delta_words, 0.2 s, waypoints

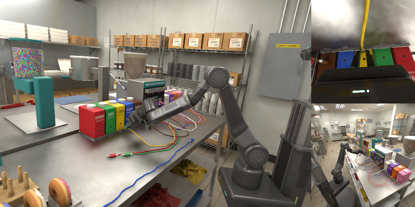R -137 417 1028, -57 71 42, -59 0 -81, 17. Base. Camera 471, 2 25 97, 100 -7 0

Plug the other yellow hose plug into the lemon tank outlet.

R left 4 up 5 away 3 close 17 B500500500
